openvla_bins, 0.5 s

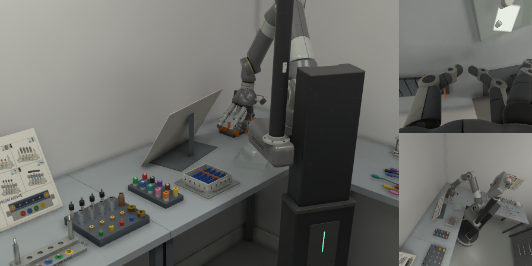R 192 -32 2446, -11 95 30, -67 15 -73, 11, tips 0 -18 176, 30 123 159, 0 16 178, -30 125 156. Camera 976, 1 -93 -37

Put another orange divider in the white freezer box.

130 92 216 125 128 125 20 128 128 128 128 128 128 128 128 128 128 128 128
